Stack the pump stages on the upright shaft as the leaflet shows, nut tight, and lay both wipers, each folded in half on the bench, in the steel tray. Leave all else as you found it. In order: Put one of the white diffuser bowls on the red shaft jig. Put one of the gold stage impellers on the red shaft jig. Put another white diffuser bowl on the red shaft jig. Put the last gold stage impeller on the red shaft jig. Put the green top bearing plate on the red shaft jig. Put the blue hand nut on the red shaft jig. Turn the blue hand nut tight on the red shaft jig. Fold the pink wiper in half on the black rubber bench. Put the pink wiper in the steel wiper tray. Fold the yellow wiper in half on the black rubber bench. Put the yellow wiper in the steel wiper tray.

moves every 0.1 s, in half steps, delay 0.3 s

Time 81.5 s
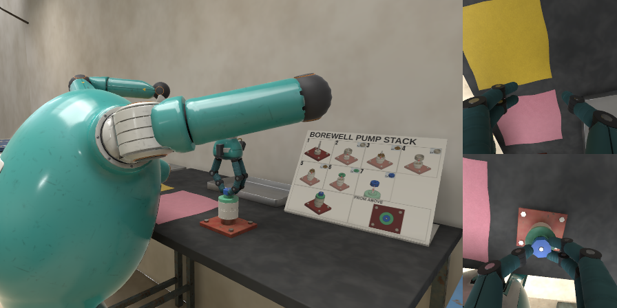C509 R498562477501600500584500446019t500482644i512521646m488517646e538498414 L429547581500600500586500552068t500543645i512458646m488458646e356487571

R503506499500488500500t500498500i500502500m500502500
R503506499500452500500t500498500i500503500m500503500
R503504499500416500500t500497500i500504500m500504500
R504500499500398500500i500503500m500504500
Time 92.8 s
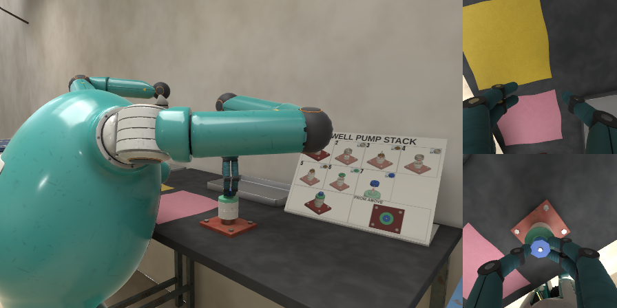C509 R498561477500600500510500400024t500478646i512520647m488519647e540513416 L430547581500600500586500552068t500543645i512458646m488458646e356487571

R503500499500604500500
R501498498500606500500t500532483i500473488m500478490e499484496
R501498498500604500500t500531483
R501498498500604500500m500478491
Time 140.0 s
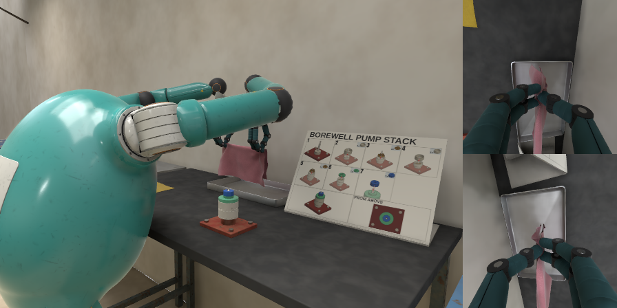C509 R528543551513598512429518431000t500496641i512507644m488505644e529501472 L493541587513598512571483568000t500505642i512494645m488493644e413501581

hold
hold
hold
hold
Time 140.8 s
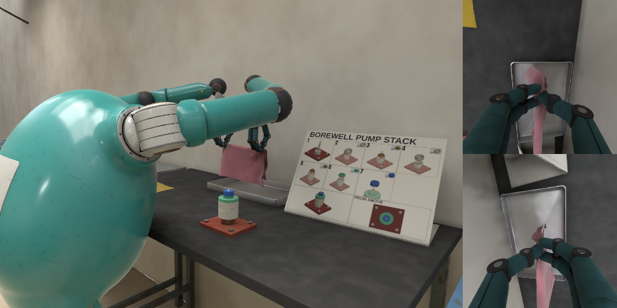C509 R528543552513598512429517431000t500496641i512507644m488505644e529501472 L493541588513598512571483568000t500505642i512494645m488493644e413501582

hold
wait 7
R532500511506498494500 L529500507506498494500
R567502522512494489500 L558502515513494487500
R584510534515494486500 L576510525515494486500
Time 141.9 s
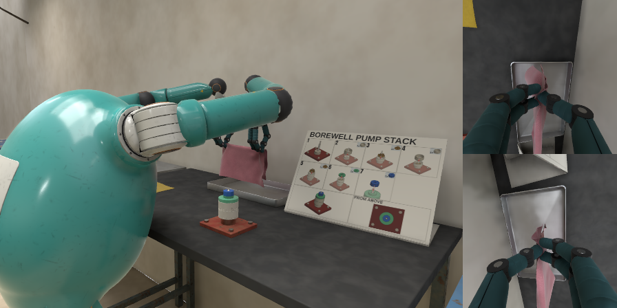C509 R528543552513598512429517431000t500496641i512507644m488505644e529501472 L493541588513598512571483568000t500505641i512494645m488494644e413501582

R587518543516494484500 L578516538515494486500
R576526552513496485500i500480490 L570524548515496486500
R559534551510498489500 L557532550513498487500
R532544531507500492500 L530544531
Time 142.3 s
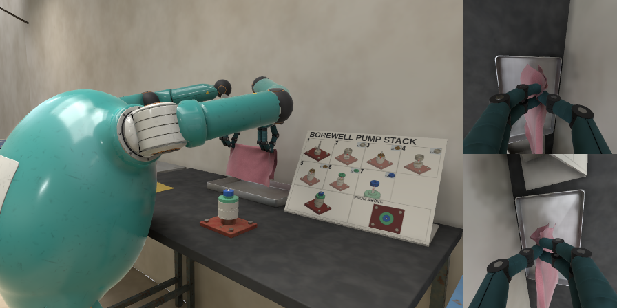C509 R542544557520596521434529431000t500496641i512507644m488505644e530503473 L506543592520596521567472569000t500505642i512494645m488494644e422502576

R504552506503500497500 L505552504
R480552479499500504500 L480554479499502502500
R462548460494500506500e524516466 L460550462494500506500
R456548454491500508500e521512467 L454548453489500509500
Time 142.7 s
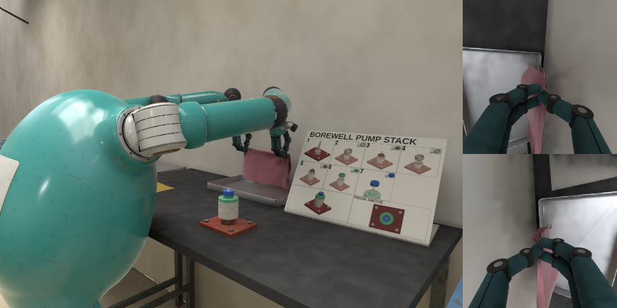C509 R552552566526593527437537432000t500496641i512507644m488505644e528509476 L515551600525593527563463568000t500505641i512494645m488494644e427507573

R457550457490500511500 L457550457488500511500
R462552460487500513500 L462552460487500513500
R468554464486500512500 L466554464487500513500
R470552469487500513500 L469552467486500512500
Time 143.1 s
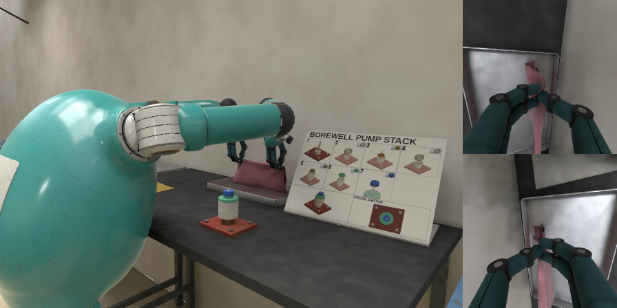C509 R543564556520595522435530430000t500496641i512507644m488505644e532513469 L507562591520596521565470570000t500505641i512494645m488494644e420512579

R469550471487500513500 L469550471486500512500
R475544475488500511500 L475546475488500511500
R480542479491500510500 L480542479491500510500
R485540482491500508500 L485538482491500508500
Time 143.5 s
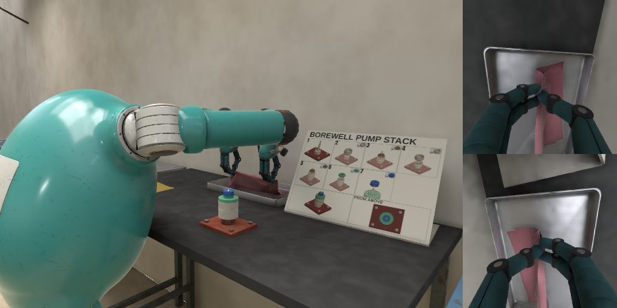C509 R536575549512599512432517428000t500496641i512507644m488505644e534518467 L499574583512599512567483572000t500505641i512494645m488494644e418518580

R486534485491500508500 L486534485493500508500
R492518493 L492520491496500505500
R499506497
hold
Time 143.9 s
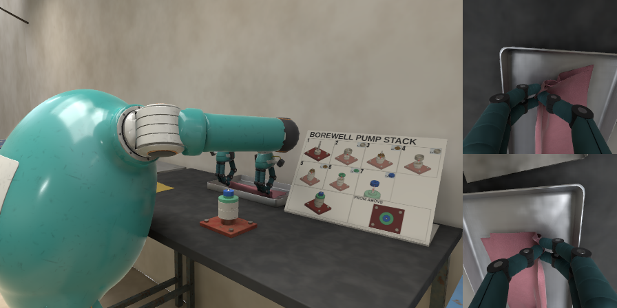C509 R532584545505600505432508427000t500496641i512507644m488505644e533522467 L496582579505600506568492573000t500505641i512494645m488493644e418522580

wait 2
R500500500
Rt500517489i500485492m500486492 Lt500482489i500516492m500516492
R500496500t500497499i500503499m500504499 L500498500t500502499i500497499m500497499
R500490500t500475504i500522503m500524503 L500492500t500524504i500477502m500478502
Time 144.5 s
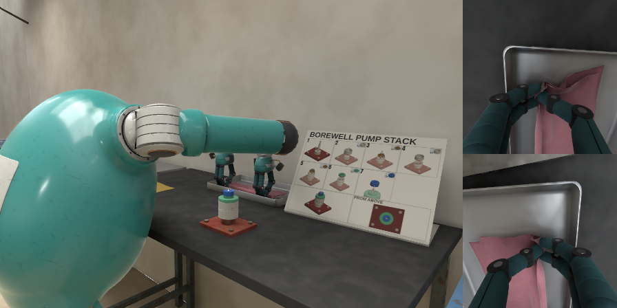C509 R532584544505600505432507427000t500495641i512507644m488506644e533523467 L495583579505600505568493573000t500505642i512494645m488493645e418522580

R500480500t500469504i500528503m500529503 L500482500t500531504i500472502m500472502
R500460500t500472504i500525503m500526503 L500460500t500529504i500474502m500474502
R499436497t500486501i500513500m500513500 L497436497t500514500
R494414487e508452490 L489418494t500504500i500494500m500494500
R487404481t500499500i500501500e507446484 L479408493i500499500m500499500
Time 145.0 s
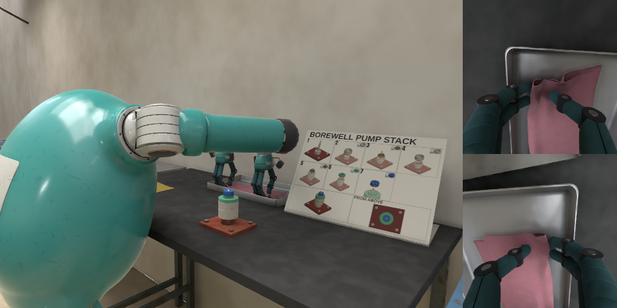C509 R532580544505600505432507427045t500468645i512531647m488531647e534521467 L495579579504600505568493573045t500532646i512470647m488470647e418520580

R471408480e504452487 L465410493
R451422484499502502500e499462496 L451420496
R425464499e491482514 L430460509497502501500
R409498514497504501500e483498532 L413492522497504503500
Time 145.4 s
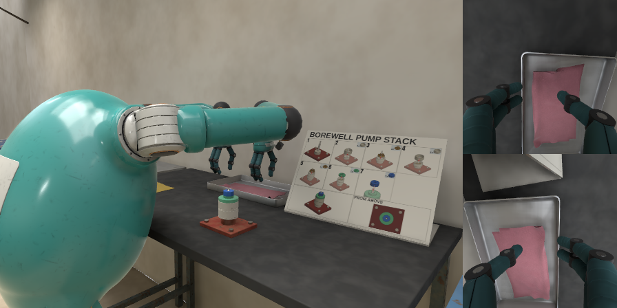C509 R527559540505600505432507427055t500463646i512535647m488535646e535510464 L489558577505600506568492572055t500536645i512464647m488464647e414511582

R400522524497506503500e477510545 L404516530497506503500
R399526526499506504500 L403524532497506503500
R400524524499506504500 L406526530497506503500
R400526522 L407528528497506503500
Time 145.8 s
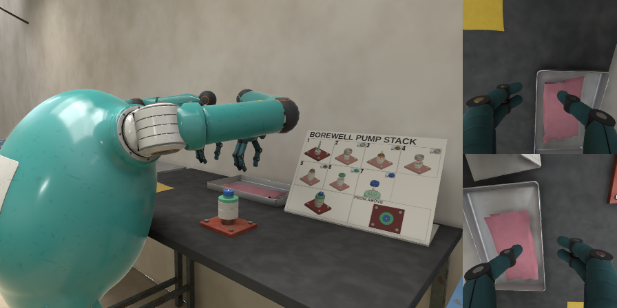C509 R508558543504600504429505430055t500463646i512535647m488535646e532509470 L471557582504600504571494570055t500536646i512464647m488464647e398509588

R400526524497504501500 L406526530497506503500
R400526524497506501500 L406526530497506501500
R400526524499506504500 L405526532497506501500
R400526522499506504500e450508551 L406526530497504503500
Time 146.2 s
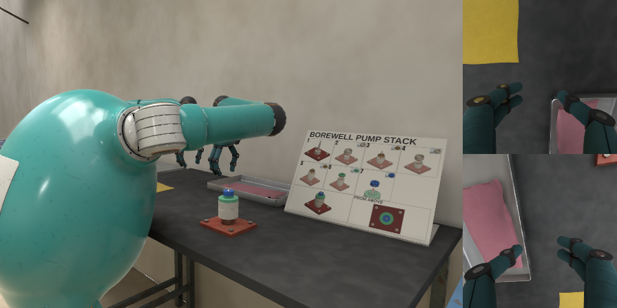C509 R489563547503600503427504432055t500463646i512535647m488535646e524512481 L453562587503600503574496568055t500536646i512464647m488464647e377510591

R402526523499506502500 L406526530497504503500
R401526525499506502500 L406526530497506501500
R400524524499504502500 L408526531499506502500
R405524521499504502500 L410524530499504502500
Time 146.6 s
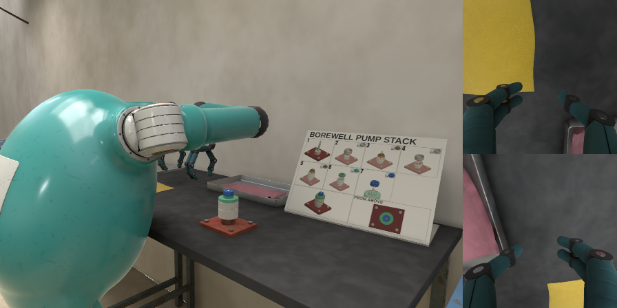C509 R465569553501600501423502436055t500463646i512535647m488535646e513514493 L430568594501600501577498564055t500536646i512464647m488464647e357509589

R423520517499504502500 L427520524497504501500
R443516513499504502500 L446514516
R470508507 L472508508499502502500
hold
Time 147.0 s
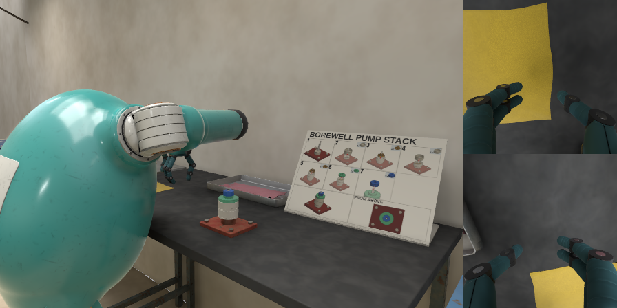C509 R446574557500600500421500439055t500463646i512535647m488535646e498517502 L413573600501600500579499561055t500536646i512464647m488464647e341505583

hold
L502500501
hold
B496505506
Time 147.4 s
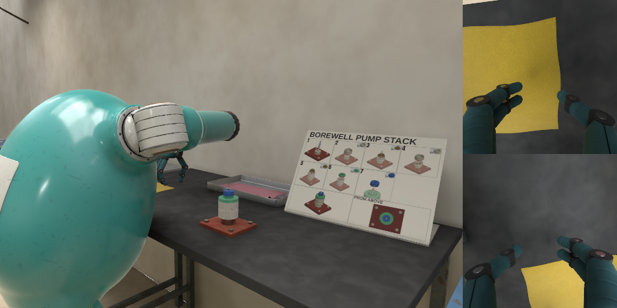C509 R444575557500600500421500439055t500463646i512535647m488535646e495518503 L410573601500600500579500561055t500536646i512464647m488464647e339504582

B490513515
B484521524
B481526529
B480527530
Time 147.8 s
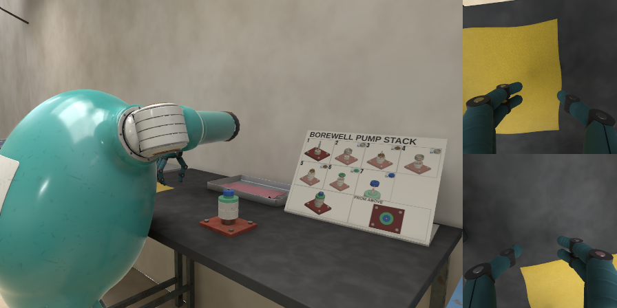C509 R440575558499600500422500438055t500463646i512535647m488535646e492518505 L406573601499600500578501563055t500536646i512465647m488464647e334504581

B482524527
B486518520
B493509510
hold
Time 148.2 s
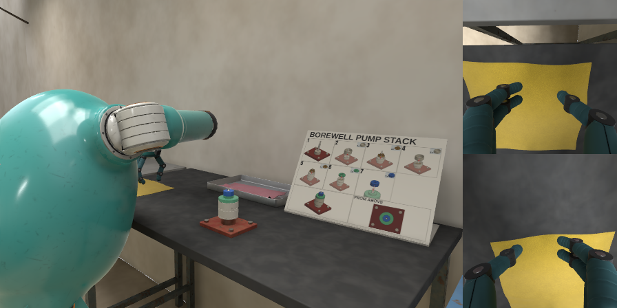C509 R416575562500600500428500431055t500463646i512535647m488535646e474518514 L378573602500600500572500569055t500536646i512465647m488464647e310504575

hold
hold
hold
hold
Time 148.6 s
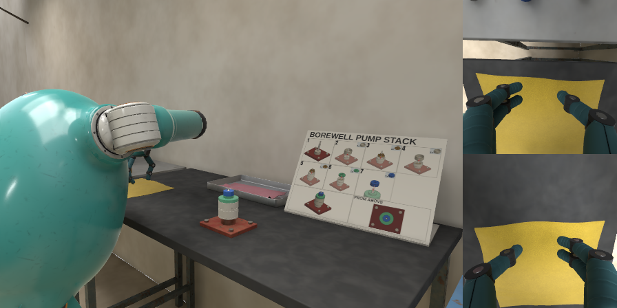C509 R412575562500600500429500430055t500463646i512535647m488535646e470518515 L374573601500600500571500570055t500536646i512465647m488464647e305504574

hold
hold
R502522492 L504522493500502500500
R502544486500502500500 L506544487
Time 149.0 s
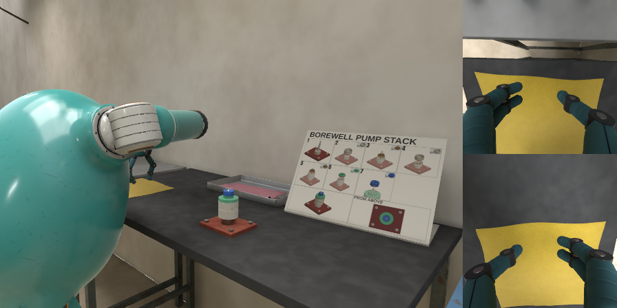C509 R412575562500600500429500430055t500463646i512535647m488535646e470518515 L373573601500600500571500570055t500536646i512465647m488464647e305504574

R502552486 L504552487500502500500
R502546492500502500500 L502544494
R499534496 L501534498
R500522500 L501522498
